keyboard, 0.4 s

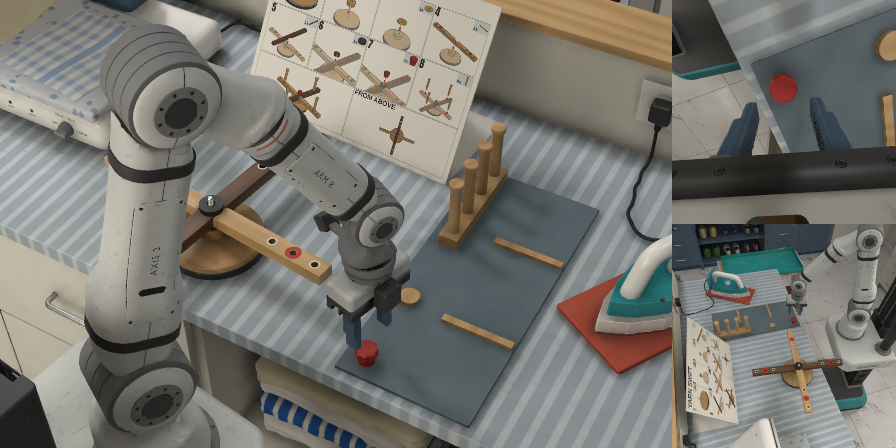R 20 1179 990, 0 100 1, 71 -1 70, 49. Camera 1261, -1 70 71, 100 2 0

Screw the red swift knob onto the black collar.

> a3 f38 w4
